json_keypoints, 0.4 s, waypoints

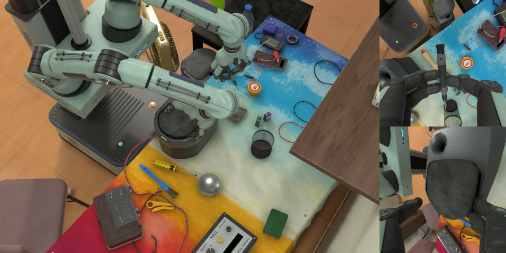R 573 -104 881, -56 -11 -82, 83 2 -56, 93, tips 0 -59 177, 15 58 178, -15 57 179. L 606 169 872, -2 2 -100, 57 82 1, 9, tips 0 17 159, 15 -15 160, -15 -14 160. Camera 1104 -688 2341, -30 35 -89, 82 58 -4
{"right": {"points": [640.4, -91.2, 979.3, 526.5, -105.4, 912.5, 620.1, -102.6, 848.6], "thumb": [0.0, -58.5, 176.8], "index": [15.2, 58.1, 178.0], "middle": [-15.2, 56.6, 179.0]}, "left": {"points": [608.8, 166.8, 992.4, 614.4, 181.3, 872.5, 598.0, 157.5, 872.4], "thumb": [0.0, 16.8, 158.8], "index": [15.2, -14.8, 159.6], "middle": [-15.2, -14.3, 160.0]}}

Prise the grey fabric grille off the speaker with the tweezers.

{"right": {"points": [640.5, -91.1, 979.5, 526.3, -105.4, 912.9, 620.9, -102.7, 848.5], "thumb": [0.0, -58.3, 176.8], "index": [13.2, 59.1, 177.9], "middle": [-16.2, 57.5, 179.5]}, "left": {"points": [591.2, 185.6, 956.3, 592.1, 197.2, 836.4, 588.8, 177.5, 836.1], "thumb": [0.0, 2.1, 150.4], "index": [15.2, -4.5, 155.0], "middle": [-15.2, -2.3, 153.5]}}
